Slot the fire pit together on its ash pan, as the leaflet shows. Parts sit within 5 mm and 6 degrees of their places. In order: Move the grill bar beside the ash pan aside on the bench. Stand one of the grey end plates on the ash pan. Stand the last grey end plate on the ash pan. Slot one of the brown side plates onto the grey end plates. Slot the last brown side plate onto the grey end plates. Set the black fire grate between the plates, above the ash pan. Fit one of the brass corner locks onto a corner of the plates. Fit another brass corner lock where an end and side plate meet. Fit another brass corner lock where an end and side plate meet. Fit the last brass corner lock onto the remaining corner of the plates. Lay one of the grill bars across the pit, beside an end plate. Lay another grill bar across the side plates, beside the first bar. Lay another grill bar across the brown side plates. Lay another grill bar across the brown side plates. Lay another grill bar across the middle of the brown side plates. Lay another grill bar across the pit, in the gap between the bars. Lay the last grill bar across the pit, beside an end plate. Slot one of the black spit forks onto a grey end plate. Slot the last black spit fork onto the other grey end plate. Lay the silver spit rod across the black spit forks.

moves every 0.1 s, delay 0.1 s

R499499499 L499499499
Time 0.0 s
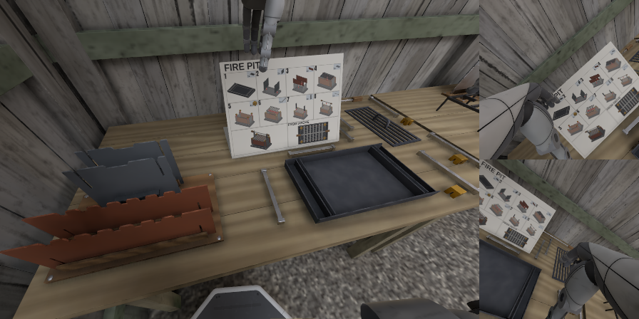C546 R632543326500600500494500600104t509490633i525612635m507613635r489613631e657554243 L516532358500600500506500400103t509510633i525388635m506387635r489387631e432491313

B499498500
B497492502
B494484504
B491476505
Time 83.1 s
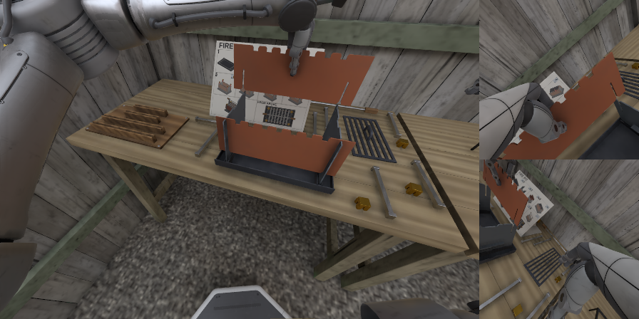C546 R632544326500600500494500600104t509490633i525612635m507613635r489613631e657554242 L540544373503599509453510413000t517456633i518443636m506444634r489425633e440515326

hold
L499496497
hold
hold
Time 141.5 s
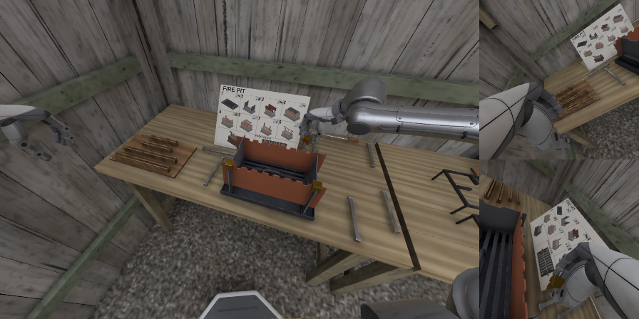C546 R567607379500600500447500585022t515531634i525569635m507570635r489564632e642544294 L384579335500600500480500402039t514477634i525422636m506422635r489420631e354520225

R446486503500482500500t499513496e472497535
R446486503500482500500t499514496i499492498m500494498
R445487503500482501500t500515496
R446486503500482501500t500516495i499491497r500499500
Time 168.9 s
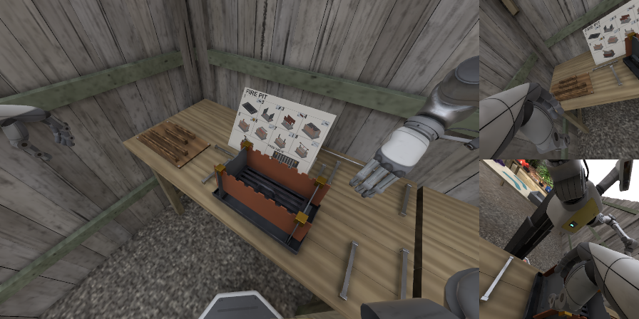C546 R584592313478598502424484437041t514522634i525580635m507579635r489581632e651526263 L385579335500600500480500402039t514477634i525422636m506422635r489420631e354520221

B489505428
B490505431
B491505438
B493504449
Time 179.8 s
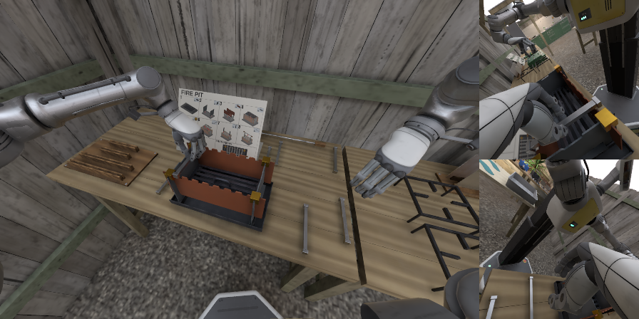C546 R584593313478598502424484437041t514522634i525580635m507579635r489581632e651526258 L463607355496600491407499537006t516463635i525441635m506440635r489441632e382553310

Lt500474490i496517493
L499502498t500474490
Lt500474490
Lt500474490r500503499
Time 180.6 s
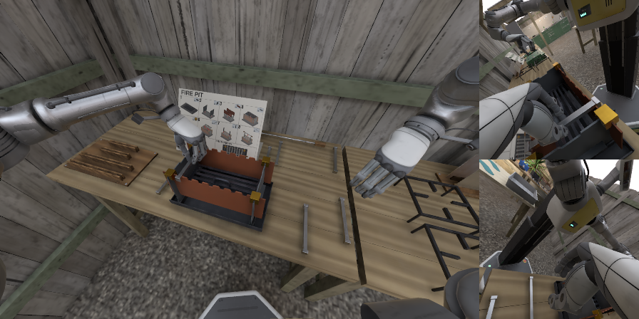C546 R584593313478598502424484437041t514522634i525580635m507579635r489581632e651526258 L463610355495599491407499537008t516464635i524440635m506440635r489441632e382555310

Li499499500m500499500r500499500
Lt500500499m500499500r500499500
Lt500502500i500497500m500497500r500497500
Lt499506499i500492499m500493500r500492500
L499499499t499508500i501489500m500490500r500488500
Lt499507500i501490500m500490500r500488500
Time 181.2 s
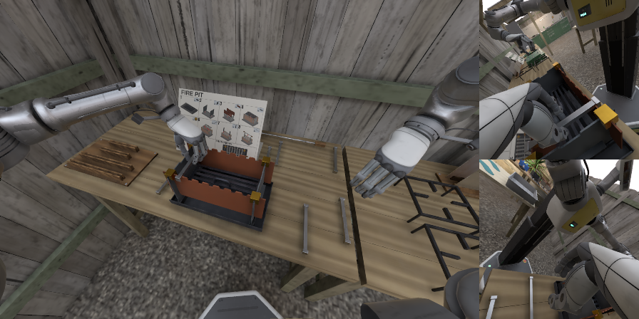C546 R584593313478598502424484437041t514522634i525580635m507579635r489581632e651526258 L463610355495599491407499537016t516468634i523435635m506436635r489437631e382555310

Lt499503500m500493500
Li501498500
hold
hold
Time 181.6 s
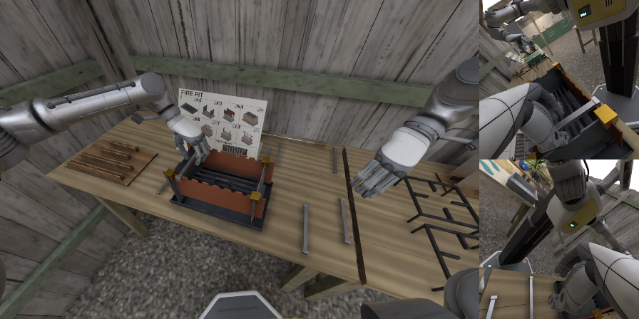C546 R584593313478598502424484437041t514522634i525580635m507579635r489581632e651526258 L463610355495599491407499537031t515473634i525426635m506425635r489425631e382555310

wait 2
L499497499
L499488499
L499476499
L498463499
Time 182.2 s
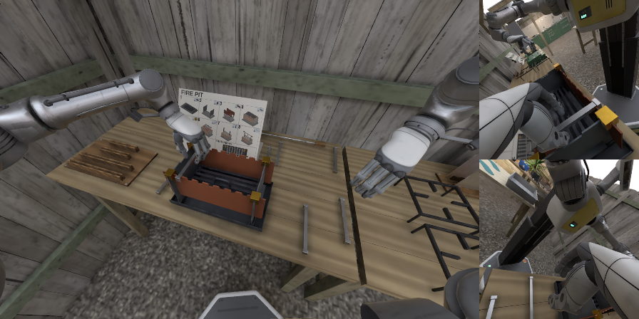C546 R584593313478598502424484437041t514522634i525580635m507579635r489581632e651526258 L463607355495599491407499537032t515474634i525426635m506425635r489425631e382554310

L496457500e502478501
L485466504e498483497
L472484509501499499500e494493495
L465510512e491505492
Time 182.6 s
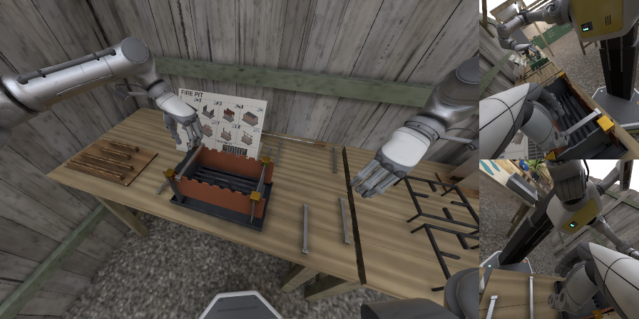C546 R584593313478598502424484437041t514522634i525580635m507579635r489581632e651526258 L458592357496600491407499537032t515474634i525426635m506425635r489425631e381546310

L464531512501500499500
L466541511
L467542511502500500500
L468542511502500500500
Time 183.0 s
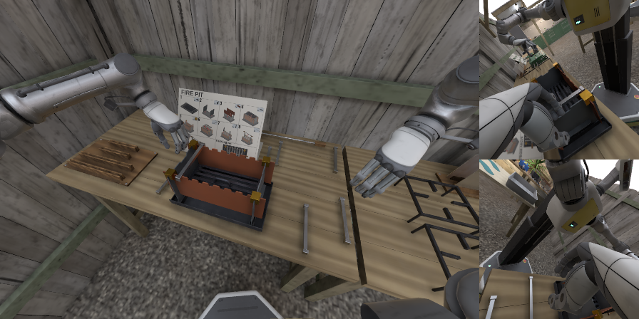C546 R584592313478598502424484437041t514522634i525580635m507579635r489581632e652526258 L444605362497600492407500537032t515474634i525426635m506425635r489425631e377551306

L469542510
L472544509501501500500e503521501
L475546508502501500500e505521503
L482546506502500500500e506522503
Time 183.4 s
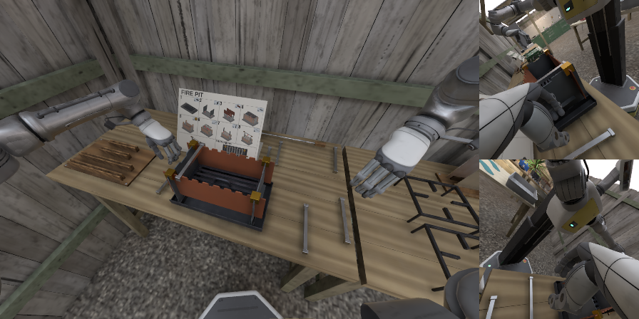C546 R584592313478598502424484437041t514522634i525580635m507579635r489581632e652526258 L432625367498600494407501537032t515474634i525426635m506425635r489425631e376561305

L489544503e507522503
L494535501
L498524500
L500512499
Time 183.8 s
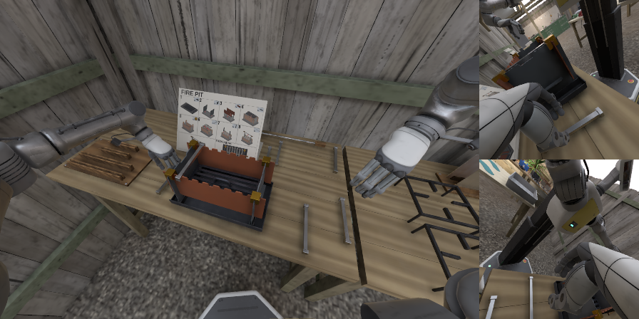C546 R584592313478598502424484437041t514522634i525580635m507579635r489581632e652526258 L427641369498600495407500537032t515474634i525426635m506425635r489425631e378569305

L500503498
hold
hold
L500510499t500498500i500502500m500501500r500502500
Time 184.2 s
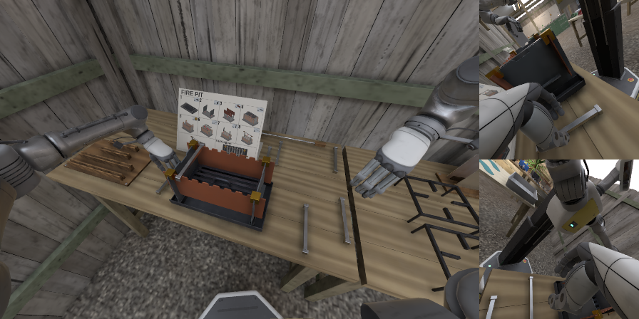C546 R584592313478598502424484437041t514522634i525580635m507579635r489581632e652526258 L427644369498600495407500537032t515474634i525426635m506425635r489425631e379571305

L501520499t501495500i500505500m500505500r500505500
L501522499t501495500i500505500r500505500
L500518499t501495500i500505500m500505500r500505500
L500511498t501496500i500505500m500505500r500505500
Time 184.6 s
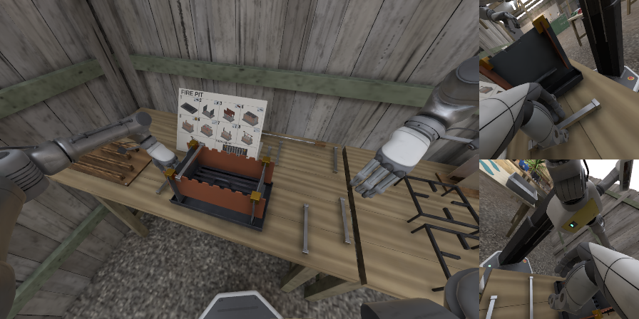C546 R584592313478598502424484437041t514522634i525580635m507579635r489581632e652526258 L428651369498600495407500537022t515469634i525431635m506430635r489430631e380575305

Li500505500m500505500r500505500
Lt501496500i500505500m500504500r500506500
Lt501496500i500506500m500504500r500506500
Lt501495500i500506500m500504500r500506500
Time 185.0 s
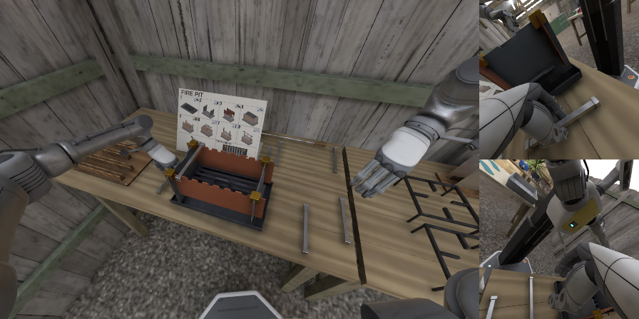C546 R584592313478598502424484437041t514522634i525580635m507579635r489581632e651526258 L428653369498600495407500537014t516466634i525436636m506435635r489436632e381577306

L499501499t501495500i500501499m500504500r500506500
Lt500499500m500504500r500501499
Lm500502500r500500499
Lt501489497i499508498m500501499r500503499
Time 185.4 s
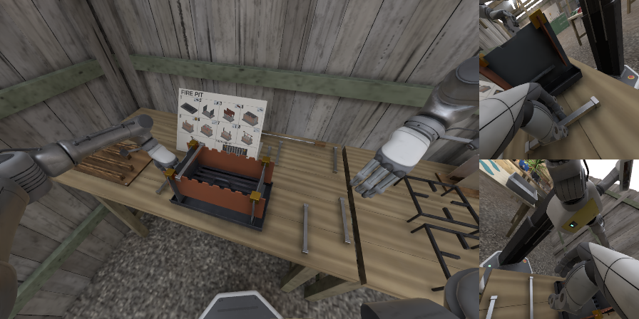C546 R584592313478598502424484437041t514522634i525580635m507579635r489581632e651526258 L428653369498600495407500537009t516464635i525438635m506439635r488439632e381577306

Lt502479493i498513497m500504498r500503499
Lt503472489i497516495m500506497r500504498
Lt503473489r500504498
Lt503473489i498515494m500506497
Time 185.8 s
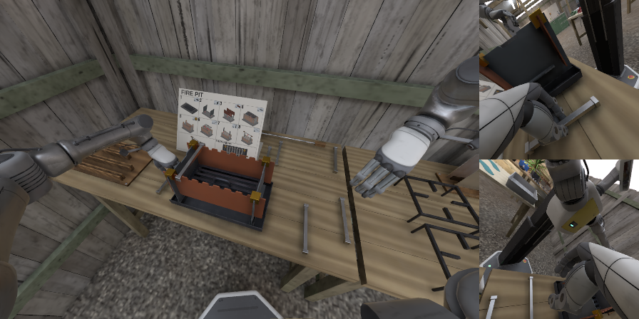C546 R584592313478598502424484437041t514522634i525580635m507579635r489581632e651526258 L428653369498600495407500537006t516463634i524440636m506440635r488440631e381577306

Lt503473489r500503499
L499499498t503473489
L499490498t503473489
L499477499t503473489
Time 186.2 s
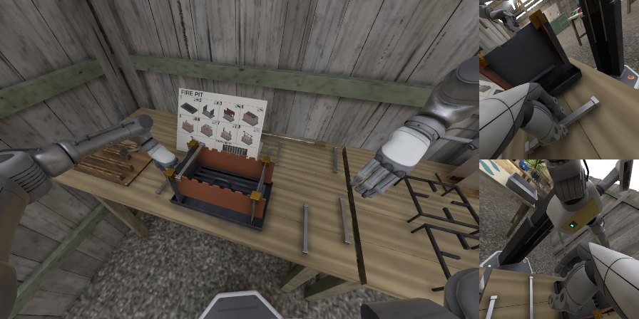C546 R584592313478598502424484437041t514522634i525580635m507579635r489581632e651526258 L428653369498600495407500537006t516463634i526440636m507440635r488440631e381576305

L500461499t503473489e494477501
L500450498t503473489
L500444499t503473489
L500444499t503474489i497516493
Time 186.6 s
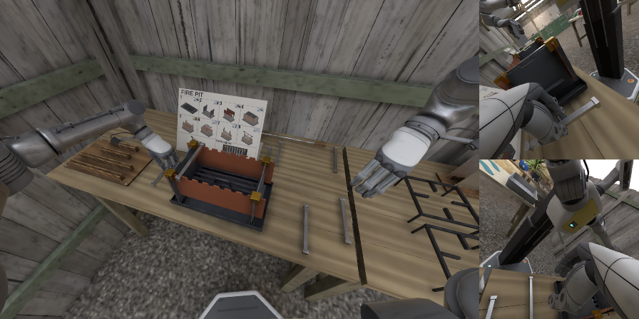C546 R584592313478598502424484437041t514522634i525580635m507579635r489581632e652526258 L428636369498600496407500537006t516462634i526440636m507440635r488440631e377568304

L499444499t503474489
L501444499t503473489e500473503
L506445496t503473490e500472502
L515449493t503473490e502475504
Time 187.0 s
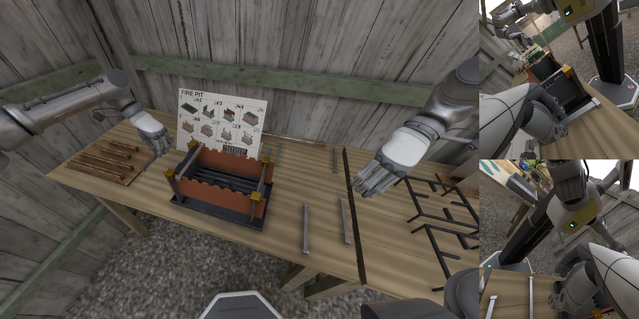C546 R584593313478598502424484437041t514522634i525580635m507579635r489581632e652526258 L428612369498600496407500537006t516463634i527441636m507440635r488440632e375557303

L528459487499500500500t503473490
L540470483t503473489
L547484480499500500500t503473489
L550493479t503473489e510497510
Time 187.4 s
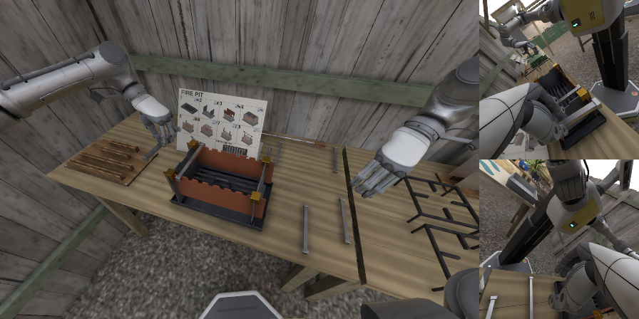C546 R584592313478598502424484437041t514522634i525580635m507579635r489581632e652526258 L441597363497600495407499537006t516463635i527441635m507440635r488440632e375549304

L551496479499500499500t503473489e513499513
L550499479499500499500t503473489e514501513
L544507481t503473489i495515493e514506513
L536516484499500500500t503473489e514508512
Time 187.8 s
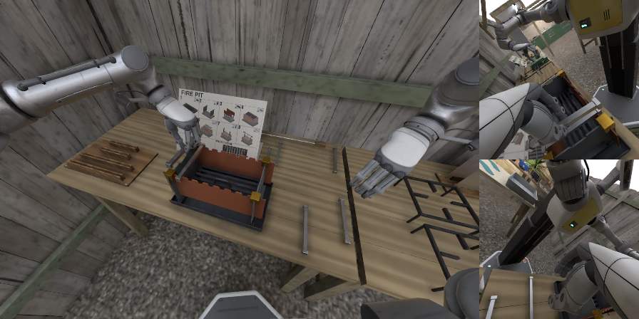C546 R584593313478598502424484437041t514522634i525580635m507579635r489581632e651526258 L463597354497600494407500537006t516463634i527441635m507440635r488440632e380548308

L522521489t503473489i496516493
L509521495t503473490
L501513498t503474490
Lt503474490
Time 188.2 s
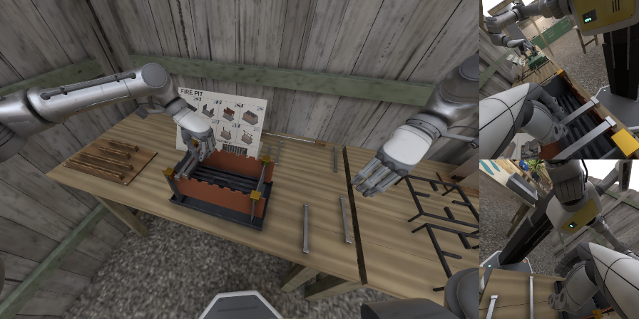C546 R584591313478598502424484437041t514522634i525580635m507579635r489581632e651526258 L471604351496600493407500537006t516462634i525440636m507440635r488440631e383550311

Lt503473490
Lt503473490r501503499
L499499499t503473490
L498504500500499500500t503473489
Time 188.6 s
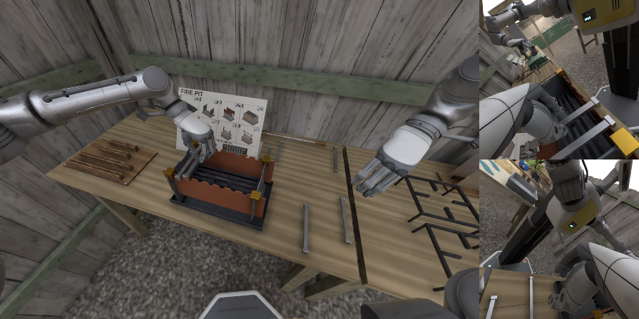C546 R584591313478598502424484437041t514522634i525580635m507579635r489581632e651526258 L471604351497600493407500537006t516462635i525440636m507440635r489440631e383551312

L497509500t503473489
L498511499t503473489r500503499
L499511499500500500500t503474489
Lt503474489i497518492
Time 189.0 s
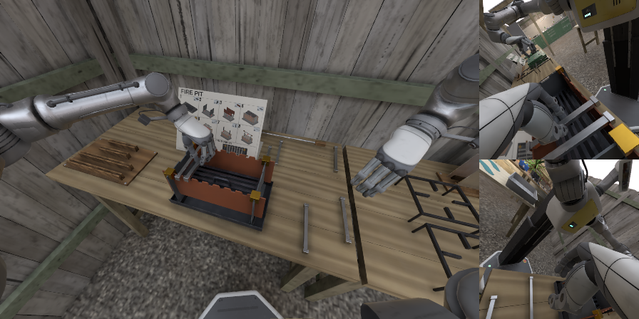C546 R584591313478598502424484437041t514522634i525580635m507579635r489581632e651526258 L471608351497600492407500536006t516462635i525440636m507439635r489440632e383553311

L499502499t503474489
Lt503474490
Lt503474490
R499500500i500499500m500499500r500498500 Lt502480493i496514495m500504499r500502500
R502503507500503499500t501504500i500496500m500496500r500495500 Lt501493498i499505498m500501499r500501500
R506508517500507498500 Lt500501500i501500500m500499500r500499500
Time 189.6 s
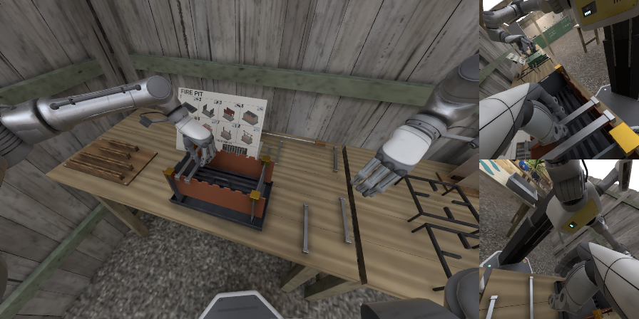C546 R584592313478598502424484437041t514522634i525580635m507579635r489580632e651526258 L471609351497600493407500536006t516462634i526440636m507440635r489440632e383554312

R511513527499510498500i500496500m500497500 Li501500500
R514517534499513497500t500501500i500499500m499500500 L499498499i500499500m500499500r500499500
R516519538499515496500t500508499i499496500m499498500 L499488499t500500499m500499500r500499500
R516519540499515496500t500500501i500499500m500499500 L498475498t500502499i500497499m500497499r500497500
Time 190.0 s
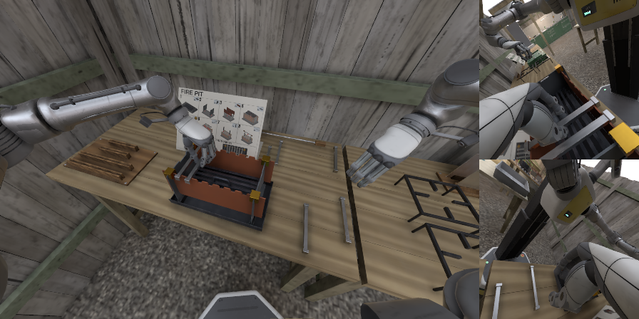C546 R589597324481598503416485448033t515526634i525575635m507576635r489576632e651530263 L471609351497600492407500536010t516464635i527438636m507438635r489439632e383554312

R517520541499516496500t500502500i500498500 L498461498t499506500i500491499m500493500r500493500
R517520542499516496500t499497500i500501500 L496452498500498500500t499508500i499489499m500490500r500492499e500475499
R517520542499516496500t500499500 L489449497500494500500t498509500i499489500m500489501r500491499e493472492
R517520542499516496500 L480453495500490500500t499508500i499492500m500490501r500490500e485472483
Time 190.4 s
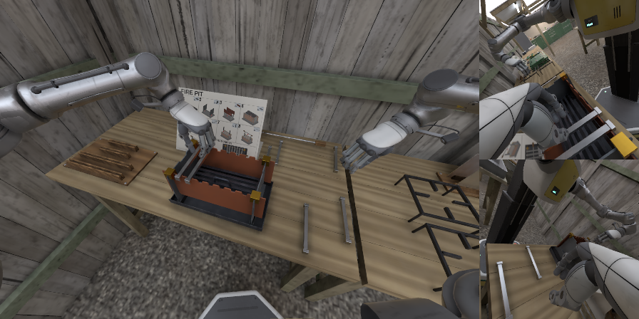C546 R597606342487599503406488469029t515528634i525573635m507574635r489576632e651537272 L470595351497600493406500535023t515469634i526430635m507431635r489432632e383546311

R516520542499516496500e492518525 L472468493500485499500r500491500
R516520543499516496500e490518527 L467483492500482499500
R516520543499516496500e488518529 L465493492500481500500
R517521543498517496500e486520530 L465498492501480500500
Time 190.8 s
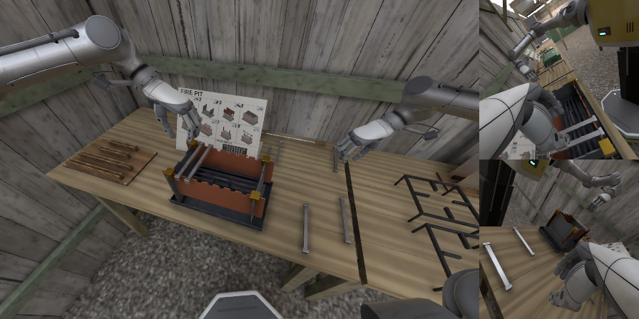C546 R605616360492600502401492492031t515527634i525574635m507574635r489576632e647545283 L460581349499600493401500516039t514477634i525422635m507421636r489422631e373537300

R518520543498517497500e484520531 L465500492501480500500
R518520543498516497500e481520533 L465499492501481500500
R517521542498516497500e477520534 L466498492501481500500
R517523541498516497500e472521537 L465499492501481500500
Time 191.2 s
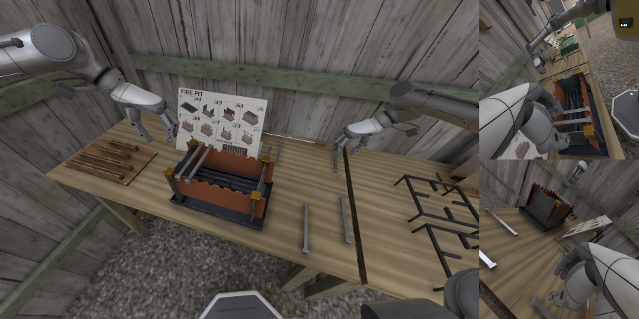C546 R613625379496600498401496516031t515527634i525574635m507574635r489576632e641553295 L445580346501600494401500486039t514477634i525422635m507421636r489421631e362533283

R514526534498513498500 L465499491500481500500
R510529524499509498500 L465498492501481500500
R505529512500505498500 L466499491501481501500
R502522504501502499500 L466498491501481501500
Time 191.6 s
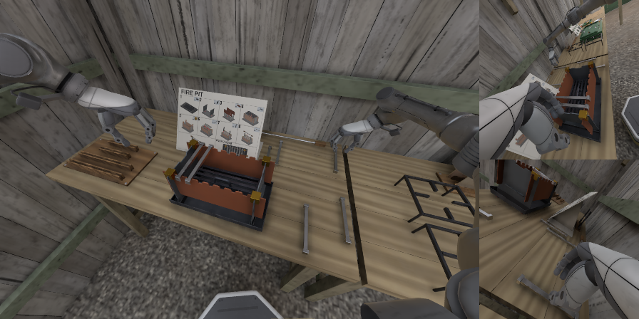C546 R619637393497600494406499535031t515527634i525574635m507574635r489576632e630563309 L430580344502600496409500459039t514477634i525422635m507421636r489421631e355530265

R500511500 L466498491501480501500
L466499492501480501500
L467498492501481501500
R500499499 L466499492500481501500
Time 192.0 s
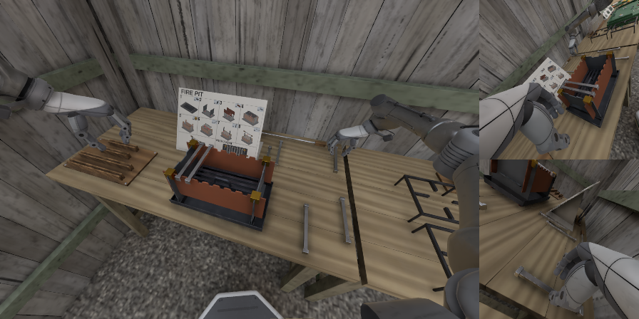C546 R620643395498600495407500536031t515527634i525574635m507574635r489576632e627567311 L416579341502600498425500434039t514477634i525422635m507421636r489421631e352526250

L466499492500481501500
L467499492501481501500
L467498492501481501500
L467498492501481501500
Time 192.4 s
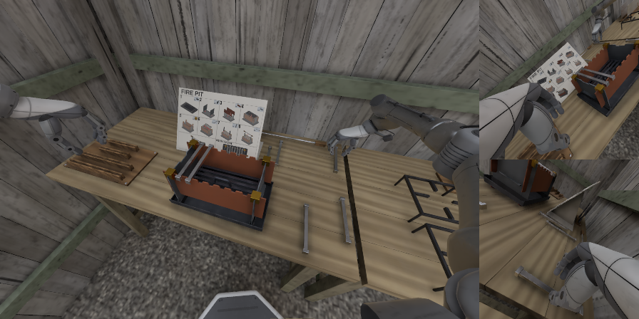C546 R620643395498600495407500536031t515527634i525574635m507574635r489576632e627567311 L401579338502600499447500415039t514477634i525422635m507421636r489421631e352523236

L468499493500482501500
L471499493500483501500
L477499494500487501500
L484499496500491501500
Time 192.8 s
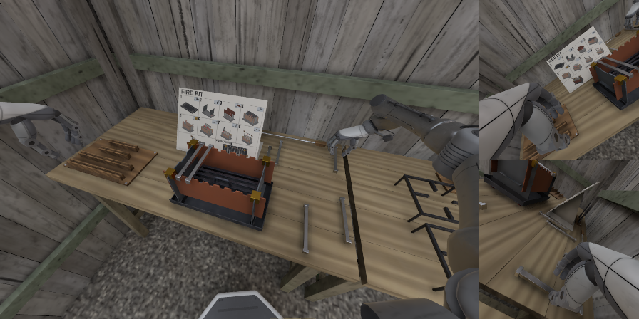C546 R620643395498600495407500536031t515527634i525574635m507574635r489576632e627567311 L388579336501600500472500404039t514477634i525422635m507421636r489421631e354520227

L492499498500495501500
hold
hold
hold
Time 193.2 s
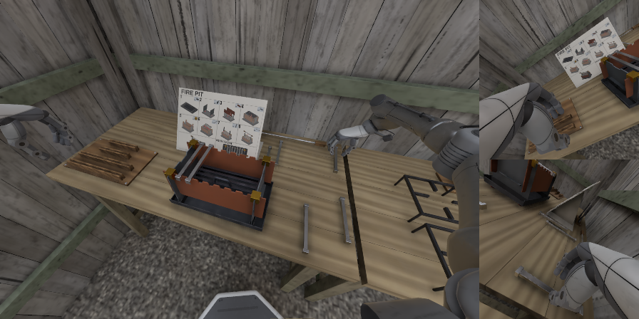C546 R620643395498600495407500536031t515527634i525574635m507574635r489576632e627567311 L383579335500600500480500402039t514477634i525422635m507421636r489421631e354519225

L500499498
hold
R499498498
hold
hold
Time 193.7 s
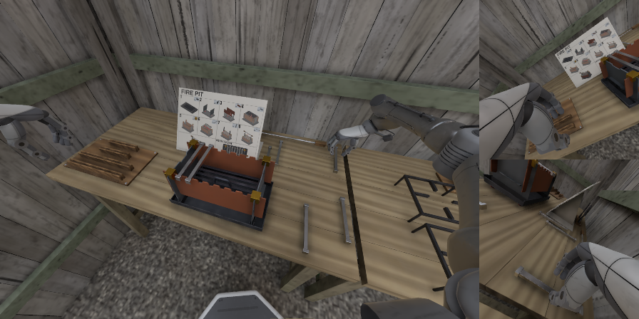C546 R620643395498600495407500536031t515527634i525574635m507574635r489576632e627567311 L383579335500600500480500402039t514477634i525422635m507421636r489421631e354519225

R500499499
hold
R500500499t500501500i500499500m500499500r500498500
R502509499t501504500i500496500m500496500r500494500
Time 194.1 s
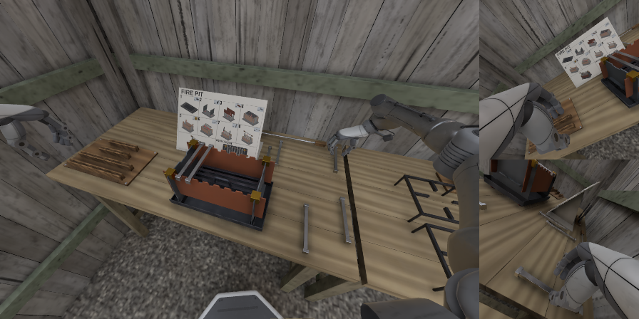C546 R620643395498600495407500536031t515527634i525574635m507574635r489575632e627567311 L383579335500600500480500402039t514477634i525422635m507421636r489421631e354519225

R504518499500501500500
R503522499t501504500i500496500m500496500r500494500
R501519498t500503500i500496500m500496500r500494500
R499511498t500503500i500496500m500496500r500494500
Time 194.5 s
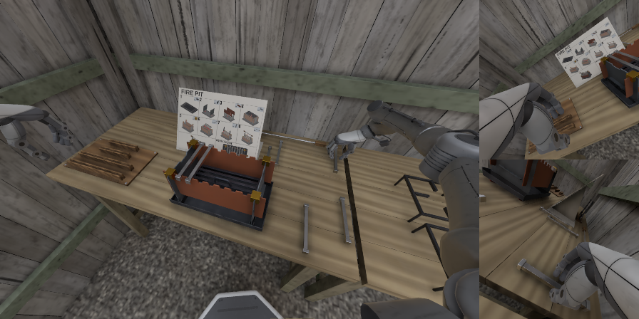C546 R621651395497600495407500537022t515531634i525570635m507570635r489568632e624571313 L383579335500600500480500402039t514477634i525422635m507421636r489421631e354519225

Rt500503500i500496500m500496500r500494500
Rt501503500i500496500m500496500r500494500
Rt501504500i500496500m500496500r500494500
Rt501505500i500496500m500496500r500500499
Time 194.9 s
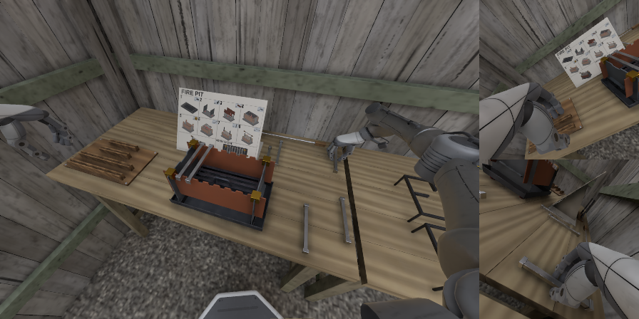C546 R621652395498600495407500537015t516533634i525564635m507565635r489562632e623573314 L383579335500600500480500402039t514477634i525422635m507421636r489421631e355519225

Ri500495500m500496500
Rt501506500i500495500m500496501
Rt501507500i500499500m500496501
Rt501504499i500499499m500501500
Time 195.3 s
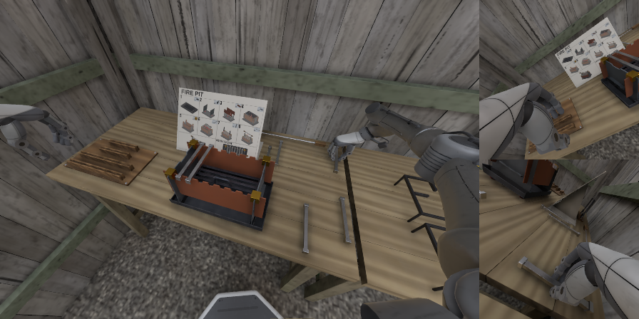C546 R621652396498600495407500537009t516534635i525560636m507560635r489562631e623573314 L383579335500600500480500402039t514477634i525422635m507421636r489421631e354519225

Rt501513496i499494498m500499499r500499500
Rt502522491i498488495m500496497r500498499
Rt503528489i497485494m499493496r500497499
Rt503526490
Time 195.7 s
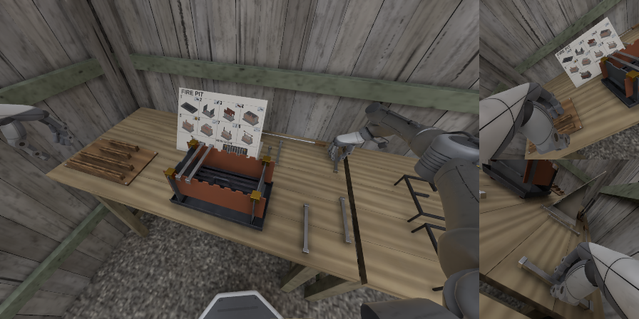C546 R621652395498600495407500537007t516537634i525560635m507560635r489561631e623573314 L383579335500600500480500402039t514477634i525422635m507421636r489421631e354519225

Rt503526490m499493497
R499499498t503526490
R499490498t502526490
R499477498t502526490e509486497
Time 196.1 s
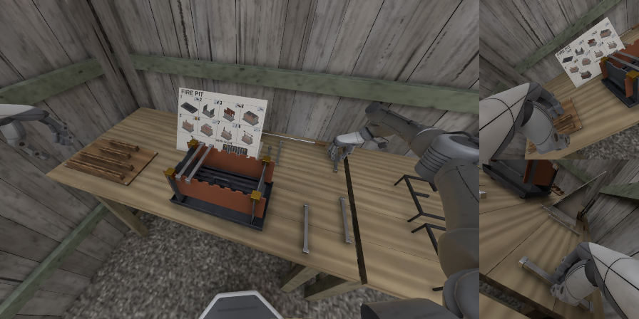C546 R621652395498600495407500537006t516537634i524560635m506560635r489560630e623573314 L383579335500600500480500402039t514477634i525422635m507421636r489421631e354519225

R498460498t502525490i498484494e514474493
R494450495t502525490
R484449490t502525490
R473454486500499500500t502525490
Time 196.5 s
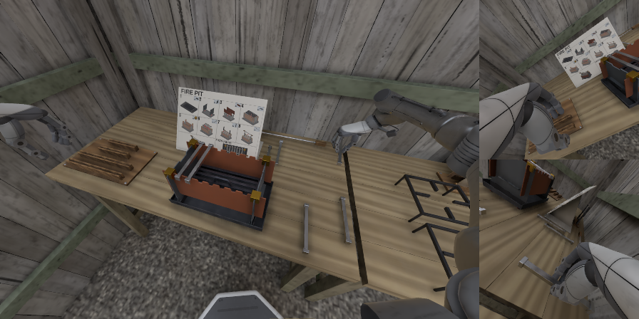C546 R619635394498600495407500537006t516537634i524560636m506560635r489560630e630562309 L383578335500600500480500402039t514477634i525422635m507421636r489421631e354519224

R463463482t502525490
R456472479t501525490e513476484
R453479477499499501500t501525490i498484493
R452481476t501525490
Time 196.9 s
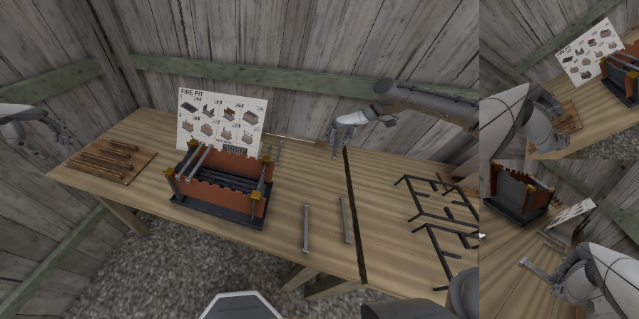C546 R603621387499600495407501536006t516538634i524560636m506560635r489560630e638551300 L383578335500600500480500402039t514477634i525422635m507421636r489421631e354519225

R452482476500499501500t501525490
R452482476500499501500t501525490
R452482476t501525490e499488500
R452482476500499501500t501525490e497487502
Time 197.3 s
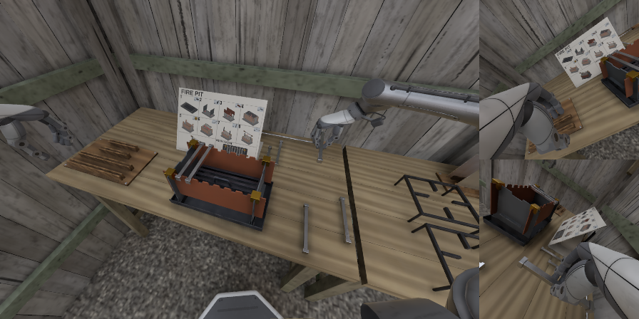C546 R582615377499600495406501535006t516537634i524560636m506560635r489560630e641545296 L383579335500600500480500402039t514477634i525422635m507421636r489421631e354519225

R452482477500498501500t501525490e495489505
R452482476t501525490
R452482476t501525490
R452483476499499501500t500525490
